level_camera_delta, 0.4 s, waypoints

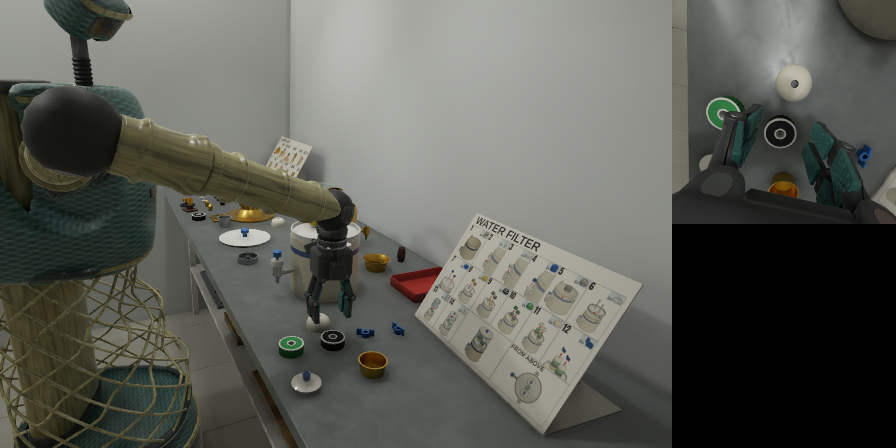R 4 481 869, 0 100 0, 92 0 39, 63. Base. Camera 557, 1 31 95, 100 -4 0

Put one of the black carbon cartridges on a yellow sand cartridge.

R505506488500500500500 B500500500
